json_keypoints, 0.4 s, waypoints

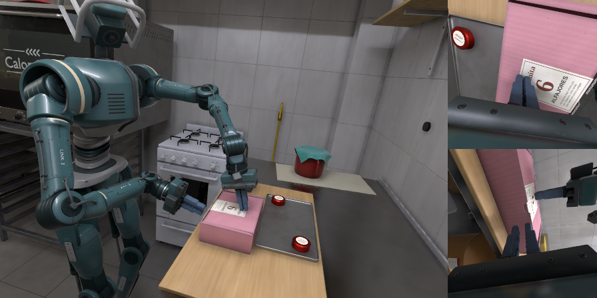R 442 -66 66, 97 -3 -25, 25 -1 97, 12. L 582 -35 93, 28 -1 -96, -96 2 -28, 3. Base. Camera 672 -795 529, -22 93 -31, 96 26 10
{"right": {"points": [326.3, -62.5, 96.4, 438.3, -65.8, 50.7, 446.4, -66.1, 81.6]}, "left": {"points": [548.2, -33.7, 208.1, 570.4, -35.2, 89.6, 592.6, -35.7, 96.1]}, "base": [0.0, 0.0, 0.000]}

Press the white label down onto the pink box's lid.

{"right": {"points": [327.0, -62.7, 95.7, 439.0, -65.9, 49.8, 447.1, -66.2, 80.8]}, "left": {"points": [539.2, -33.7, 214.0, 559.6, -35.1, 95.0, 585.2, -35.7, 102.4]}, "base": [0.1, 0.0, 0.000]}
